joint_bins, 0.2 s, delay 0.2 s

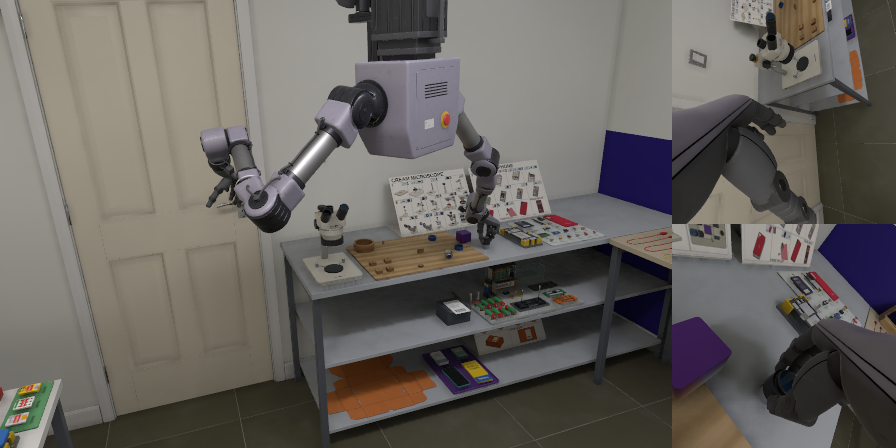R joints -25 37 46 -1 -33 115, 63 -726 824, 0 0 -100, -20 -98 0, 29, tips 15 25 124, 22 67 126, 5 69 125, -11 40 60, -27 38 55. L joints 8 49 127 68 -90 -59, 451 359 1212, 34 25 -90, -12 97 23, 96, tips 15 12 123, 26 -106 124, 5 -106 125, -16 -106 122, -40 -102 103. Torso joints 762. Base. Camera -786 1240 1639, 62 -71 -33, -76 -65 -5

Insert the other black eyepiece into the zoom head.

104 141 164 140 111 138 37 128 128 128 128 128 128 128 128 128 128 128 128 128 128 128 128 128 128 128 128 128 254 128 128 128 128 128 128 128 128 128 128 128 128 128 128 128 128 128 128 128
